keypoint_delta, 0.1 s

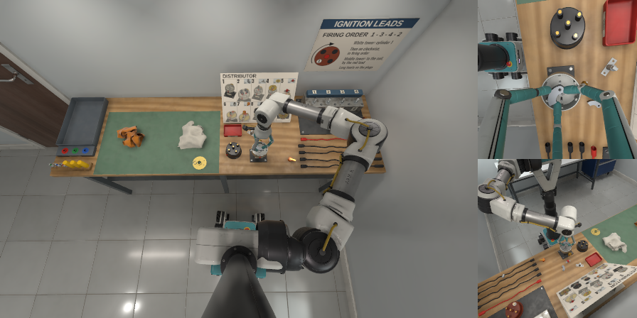R 102 988 448, -3 100 -6, 57 7 82, 26, tips 0 -19 199, 16 10 200, -17 10 200. Base. Camera 1922, 0 93 36, 100 0 0

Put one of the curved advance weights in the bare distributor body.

R498502499507501511490499487t500502499i497498499m502498499 B500500500
